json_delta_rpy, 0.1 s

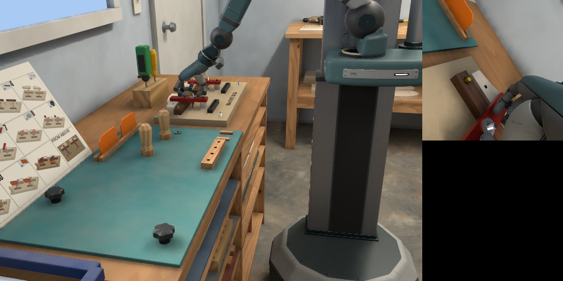R 74 -571 860, -14 -2 -99, 22 -98 -1, 19, tips 17 23 106, 17 71 108, 6 43 74. Base. Camera 1412 -163 1284, -89 -23 -39, -23 97 -3

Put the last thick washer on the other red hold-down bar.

{"arm": {"position": {"x": -0.1, "y": 0.1, "z": 2.2}}}
